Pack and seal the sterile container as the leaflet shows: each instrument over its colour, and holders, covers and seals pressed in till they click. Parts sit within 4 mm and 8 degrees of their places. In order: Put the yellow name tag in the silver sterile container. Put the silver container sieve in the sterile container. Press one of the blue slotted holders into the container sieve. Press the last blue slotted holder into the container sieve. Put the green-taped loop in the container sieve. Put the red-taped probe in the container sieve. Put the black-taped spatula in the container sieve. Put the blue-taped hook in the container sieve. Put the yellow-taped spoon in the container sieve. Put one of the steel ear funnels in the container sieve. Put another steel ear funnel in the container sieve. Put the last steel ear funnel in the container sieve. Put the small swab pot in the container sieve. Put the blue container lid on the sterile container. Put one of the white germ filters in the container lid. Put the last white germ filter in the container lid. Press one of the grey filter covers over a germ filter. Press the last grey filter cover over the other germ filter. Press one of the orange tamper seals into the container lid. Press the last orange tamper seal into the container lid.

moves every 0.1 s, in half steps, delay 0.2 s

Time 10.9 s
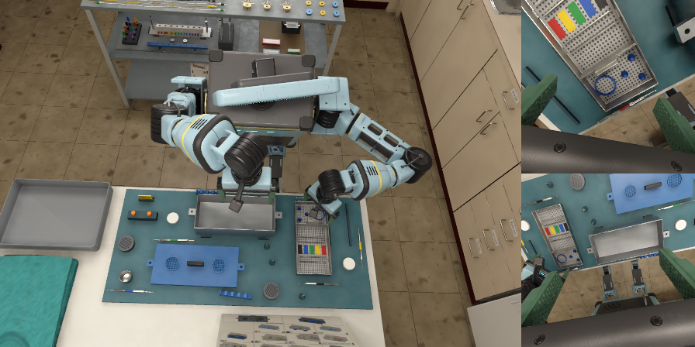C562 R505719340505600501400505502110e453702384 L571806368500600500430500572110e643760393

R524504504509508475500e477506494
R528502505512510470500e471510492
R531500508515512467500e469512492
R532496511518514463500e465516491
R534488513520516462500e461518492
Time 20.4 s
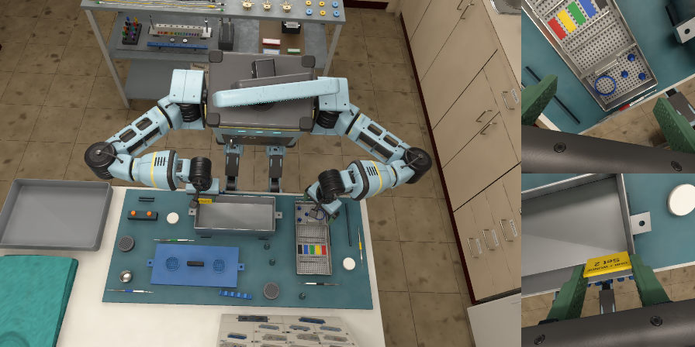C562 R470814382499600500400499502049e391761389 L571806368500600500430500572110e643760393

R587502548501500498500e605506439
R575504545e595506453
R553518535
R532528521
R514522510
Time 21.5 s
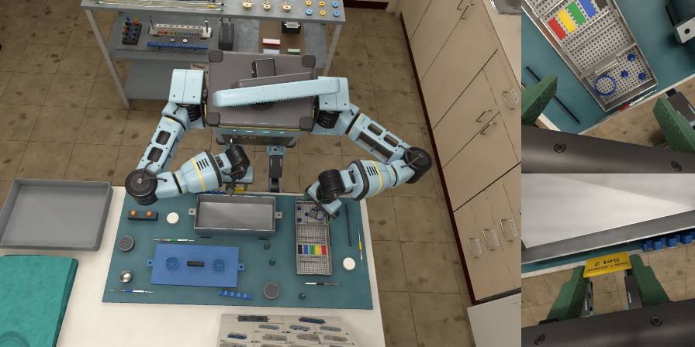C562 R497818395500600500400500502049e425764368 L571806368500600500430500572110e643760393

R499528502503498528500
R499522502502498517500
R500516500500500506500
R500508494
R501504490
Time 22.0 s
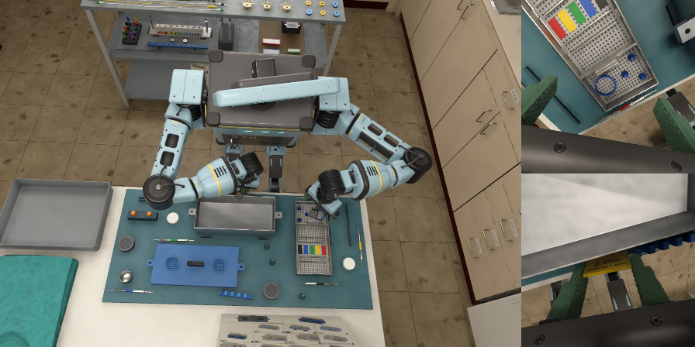C562 R496826395477597502403477500049e438767365 L572806368500600500430500572110e643760393

R504506493
R507508498499500498500
R504508499499500487500
R498506499500500475500
R496506501500500469500
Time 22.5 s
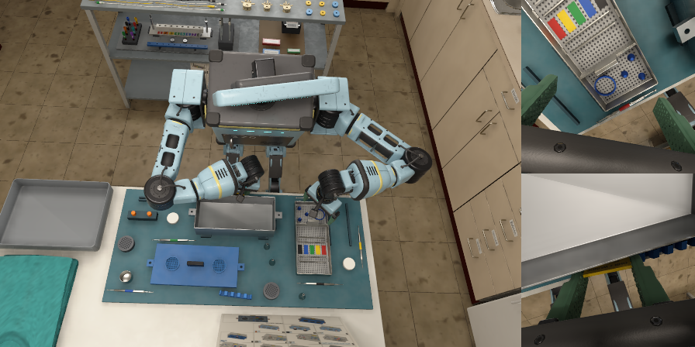C562 R497828394478597502403478501049e438768365 L571806368500600500430500572110e643760393

R493506502499500471500
R496504501498500483500
R498502501500500494500
hold
R500500500
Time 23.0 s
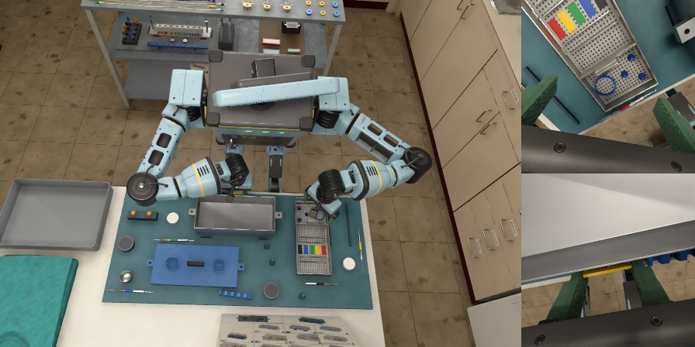C562 R496829394499600501400499501049e423771369 L571806368500600500430500572110e643760393

R500502500
R500512500
R500520500500500500510
R500514500500500500509
R500506500
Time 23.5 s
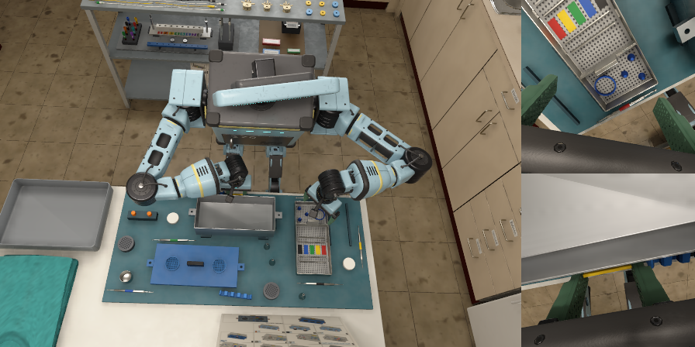C562 R496831394500600502400500501049e422772370 L571806368500600500430500572110e643760393

hold
R500496500 L500502500500502500460
R500476500e501480496 L500510500500514500460
R498454499e502464494 L500518500500528500460
R495444497 L499520502499534502500
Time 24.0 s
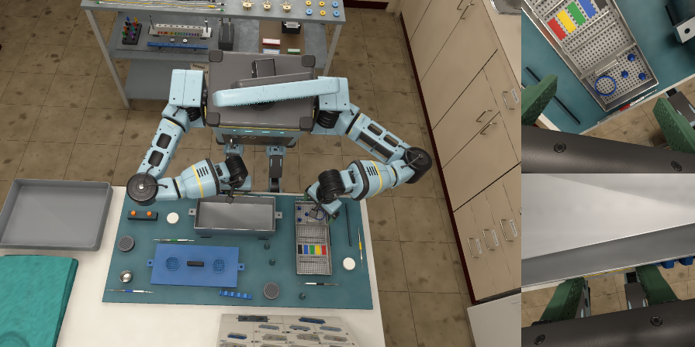C562 R495832394500600502400500501058e422773370 L571806368500600500432500573110e643760393

R486448490 L499520502499534502500
R467464477 L500520500500534500500
R446480463 L500522500500536500460
R425488455 L498522499498536499460
R410488456499500502500 L498522499498534499460
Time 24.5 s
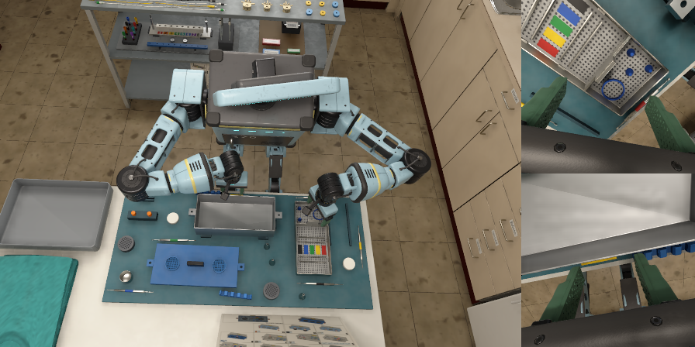C562 R491819391500600502400500501058e418764370 L572812368500600500458500591083e643763394

R403486460 L498520499500534500463
R402486464 L499520502500534500500
R401486468e415480587 L499522502500534500500
R400486470 L500520500500532500500
R400486472498500501500 L500512500500520500500
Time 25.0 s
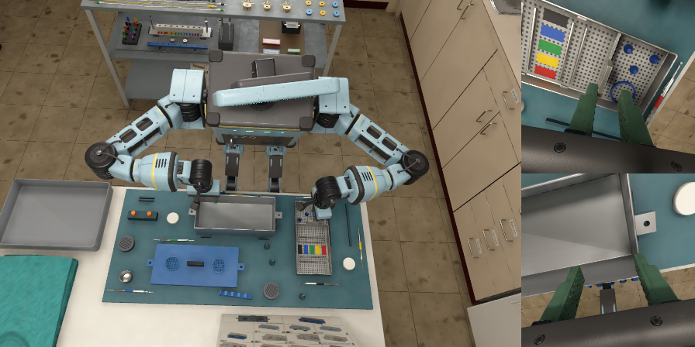C562 R466816380500600502400500501058e392761388 L571818368500600500490500599024e643766394

R399486473 L500504500
R399486473
R398486471499500502500
R400486472
R400486472
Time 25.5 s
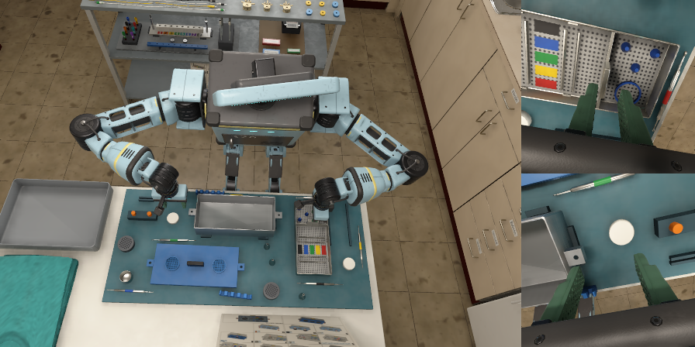C562 R438812373500600501400500501058e375758413 L571820368500600500502500600024e643767394

R399486473
R401488474
R417488476
R436490483
R465494491
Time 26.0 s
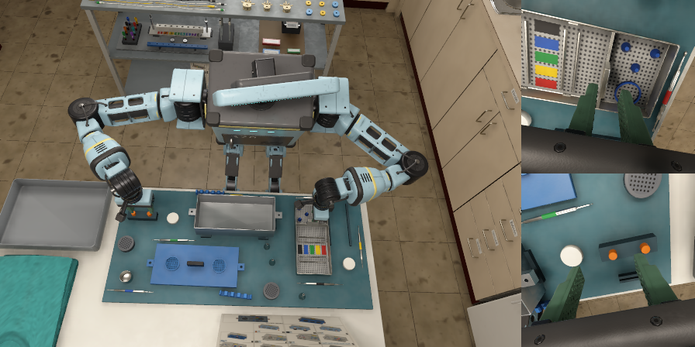C562 R411808366501600501400501501058e370757429 L571820368500600500502500600024e643767394

R488498497
hold
hold
L501524496499498502500
L502548492
L502550492500498500500e496514499
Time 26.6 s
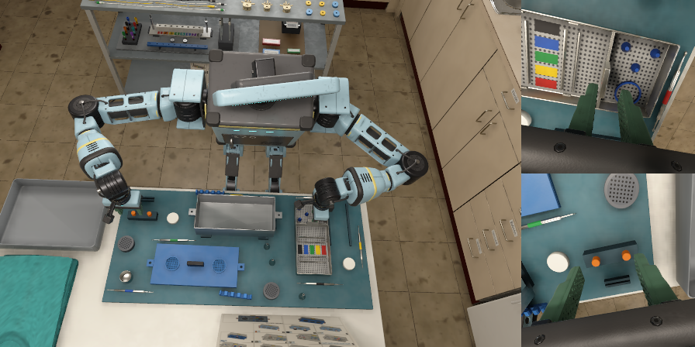C562 R405807364500600501400500501058e369757432 L571820368500600500502500600024e643767394

L499540496
L501532498
L500526500
L500516500
hold
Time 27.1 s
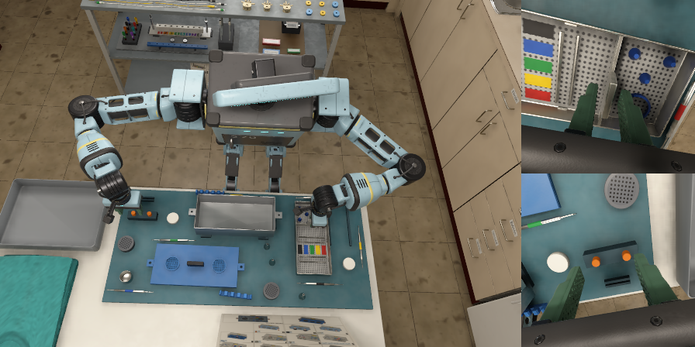C562 R405807364500600501400500501058e369757432 L572831367500600500500500600024e643771395

L500500500500498500500
L500500500500498500476
hold
hold
hold
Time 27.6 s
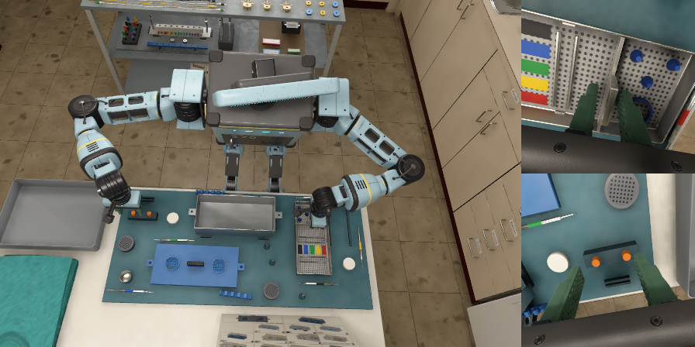C562 R405807364500600501400500501058e369757432 L572833367500600500499500600024e643772395

L500496500
L502474501500494500500
L502448501500486500500
R500500500 L501428498498476499500
L498418499500468500500
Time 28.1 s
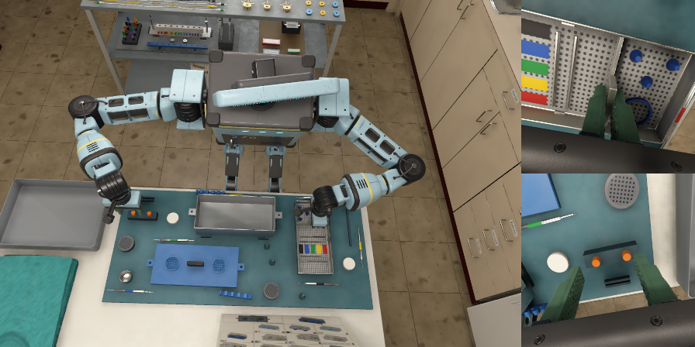C562 R405807364500600501400500501058e369757432 L572830367500600500496500600008e643771395

L487422501500464500500
L472434503501466498500
L449460505501466498500e463482453
L430484506498464499500e447492443
L419496508498464499500e436500438
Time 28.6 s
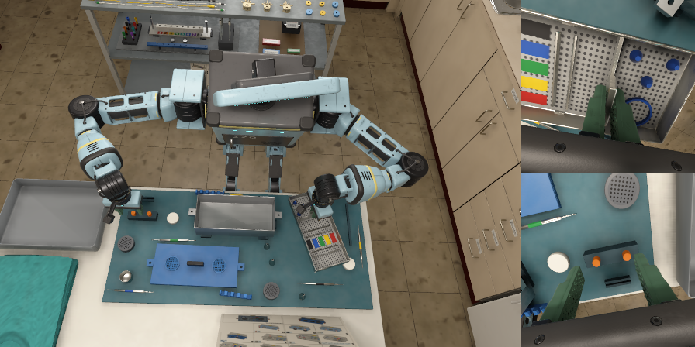C562 R405807364500600501400500501058e369757432 L568811367500600501466500594008e641764391

L417498507500464500500e431504440
L417498507500462500500e426504445
L417498507500462500500e420504450
L417500507500464500500e421502454
L417500509500464500500e422500459
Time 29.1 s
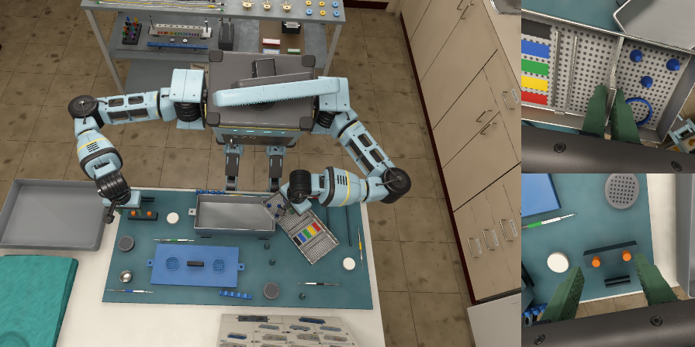C562 R405807364500600501400500501058e369757432 L548810369500600500438500578008e623764375

L417498507498464501500
L417496507498464499500
L419498508500462500500
L417498507500462500500
L417498509500464500500
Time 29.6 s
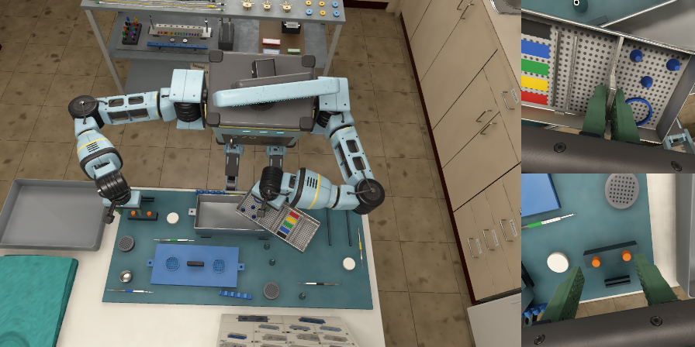C562 R405807364500600501400500501058e369757432 L523810371500600500413500549008e601764365

L415498509498464499500
L417498507498462499500
L422500506500464500500
L439506505499472502500
L460512504498478501500
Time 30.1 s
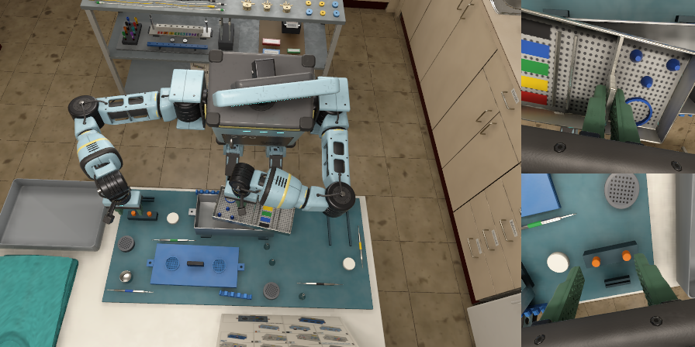C562 R405807364500600501400500501058e369757432 L500810373500600500401500515008e577765362

L481508501498488499500
L496502501
hold
hold
L486496496497498497500
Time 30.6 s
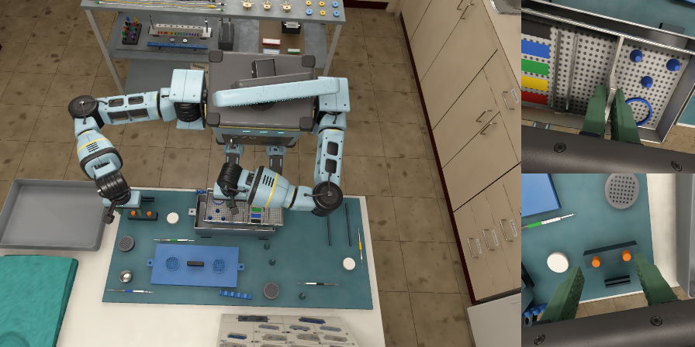C562 R405807364500600501400500501058e369757432 L492812374500600499400500502008e568766362

L473494493491498494500e464480503
L467494491489498493500e457476505
L472496490491498496500
L481504495495498497500
L488514499
